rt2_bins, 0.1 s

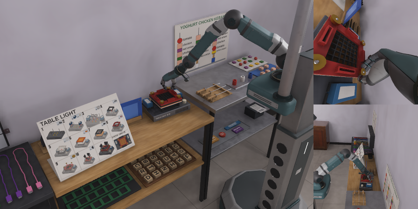R 614 350 120, 27 -15 -95, 59 80 4, 23, tips 15 26 124, 24 65 126, 7 63 125. Base. Camera -704 1293 1033, 71 -46 -54, -56 -83 -3

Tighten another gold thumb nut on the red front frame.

0 128 128 128 134 136 117 205 128 128 128 128 127 128 128 129 128 128 128 128
